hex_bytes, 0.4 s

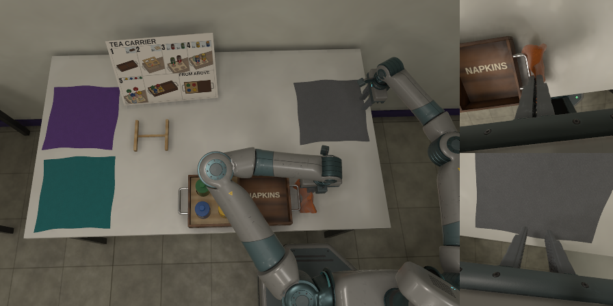R 570 1344 678, 0 100 0, -3 0 100, 35. L 296 1256 283, 1 100 0, 100 -1 3, 3. Base. Camera 1417, 0 95 32, 100 0 0

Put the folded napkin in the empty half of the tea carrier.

8057FF7FF800800800B938085B48B5800800800F97800800800
